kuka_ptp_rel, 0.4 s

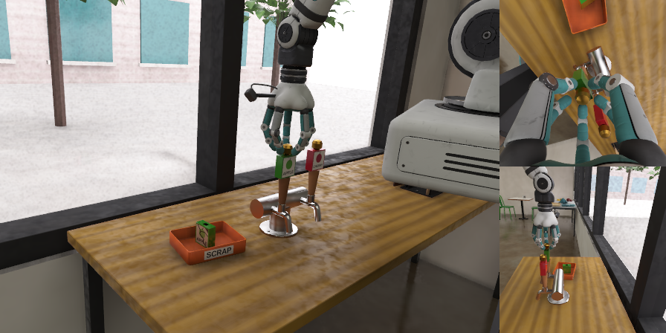R joints 20 20 128 0 33 78, 440 -142 250, 0 0 -100, -14 -99 0, 40, tips 0 -28 147, 26 -9 147, 17 23 147, -16 22 147, -27 -9 147. Torso joints 816. Base. Camera 86 707 464, 45 -85 -28, -87 -48 7

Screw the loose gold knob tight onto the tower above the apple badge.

PTP_REL {A1 0.11, A2 0.06, A3 -0.09, A4 0.41, A5 0.15, A6 -45.94}
GRIP(39.2)
